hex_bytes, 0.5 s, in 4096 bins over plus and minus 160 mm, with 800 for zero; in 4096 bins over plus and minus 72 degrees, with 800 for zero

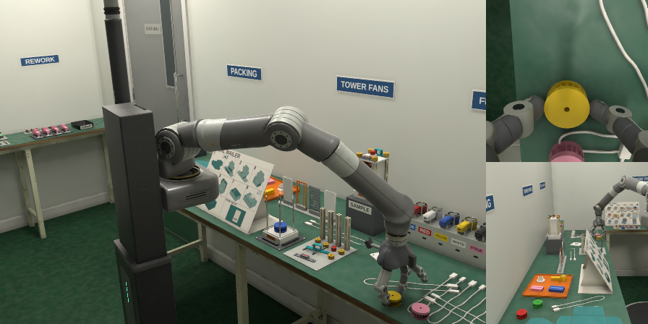R 419 850 1281, 0 100 0, 77 0 64, 48, tips 0 -37 176, 30 124 157, 0 34 178, -30 124 157. Base. Camera 881, -1 31 95, 100 4 0

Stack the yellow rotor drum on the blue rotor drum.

800800800800800800CF180086D7DE80077B86980073F7C580077F865800800800
